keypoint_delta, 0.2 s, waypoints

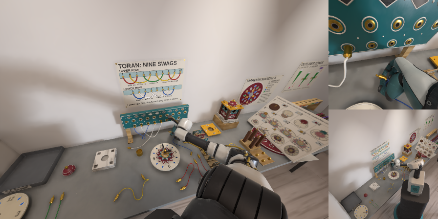R 54 645 588, -47 88 -1, 30 17 94, 1, tips 18 34 106, 18 57 108, 7 44 65, -10 41 58, -21 40 52. Base. Head -45 35. Camera 717, 0 58 82, 100 0 0

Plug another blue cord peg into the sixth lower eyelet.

R499478494486490515491493502t501506498i501494497m500500499r500500499l500501499 B500500500
